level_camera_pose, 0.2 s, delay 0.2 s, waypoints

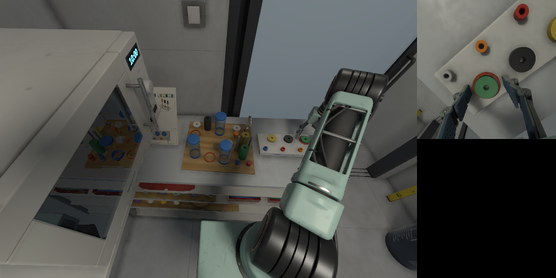R 513 710 549, 0 100 0, -89 0 45, 70. Base. Camera 760, 0 79 61, 100 0 0
R628677387500600500411500545070 B500500500

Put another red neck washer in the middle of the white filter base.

R628666388500600499411501545070
